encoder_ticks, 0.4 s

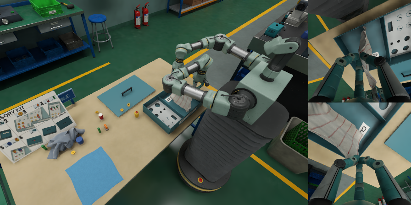R joints 95 5 -102 72 -111 96 -149, 554 17 227, 0 0 -100, 100 9 0, 0, tips 0 -9 148, 2 3 145, -7 3 148. L joints 81 16 -80 122 -139 127 158, 361 18 242, 0 0 -100, -14 99 0, 0, tips 0 8 148, 5 -6 148, -5 -5 148. Torso joints 456. Base. Camera -1 855 1062, 43 -47 -77, -69 -72 5
3131,2107,886,2864,785,3146,352,0,0,-9,148,2,3,145,-7,3,148,2965,2230,1143,3438,468,3491,3846,0,0,8,148,5,-6,148,-5,-5,148,456,0,0,2048

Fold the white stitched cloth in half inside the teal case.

3101,2157,872,2903,768,3110,361,46,0,24,124,-29,-17,114,31,-18,112,2932,2175,1109,3386,427,3464,3862,6,0,-7,140,-11,6,137,12,6,137,456,0,0,2048
